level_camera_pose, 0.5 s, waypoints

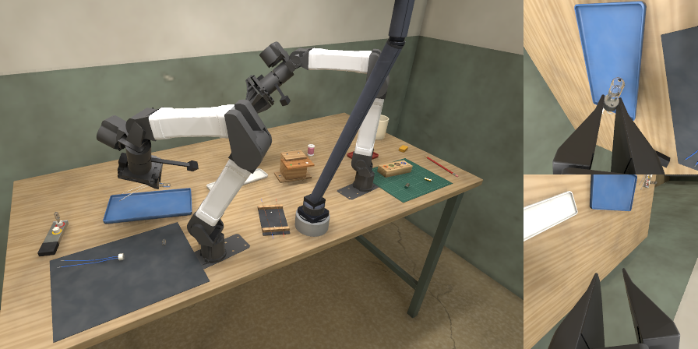R -37 407 1078, -77 61 -19, -49 -76 -43, 28. L -284 526 821, -25 83 50, -9 50 -86, 16. Camera 660, 1 51 86, 100 -2 0
R491602520423561481451424457028 L429631455475583550491550414016

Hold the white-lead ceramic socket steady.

R476604495433566467450427455028 L446624475504578562500562422011
